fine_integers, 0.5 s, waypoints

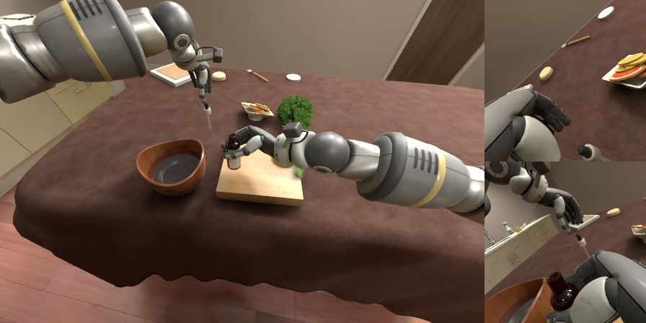R 574 63 105, -24 90 -37, 97 25 -1, 14, tips 13 21 104, 18 47 105, 3 47 106, -11 53 102, -24 51 91. L 772 151 130, 0 0 -100, -100 0 0, 44, tips 13 -11 104, 18 -67 105, 4 -68 105, -10 -68 102, -23 -70 92. Camera 285 6 385, 67 5 -74, 8 -100 0
57442,6321,10493,-12525,-16181,-8467,1379,1329,2083,10431,1773,4732,10537,280,4712,10635,-1075,5321,10165,-2445,5112,9139,77206,15145,13000,-22218,22207,9,4380,1268,-1130,10424,1757,-6743,10533,351,-6795,10483,-1039,-6838,10218,-2303,-6999,9182

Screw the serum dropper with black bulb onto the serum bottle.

57502,6263,10472,-12552,-16211,-8443,74,1225,2982,10259,1740,4375,10402,335,4519,10505,-1080,5174,10120,-2258,5004,9150,77286,15419,10250,-22221,22207,0,4392,1225,-1147,10395,1759,-6725,10531,345,-6843,10477,-1044,-6853,10215,-2314,-7000,9180
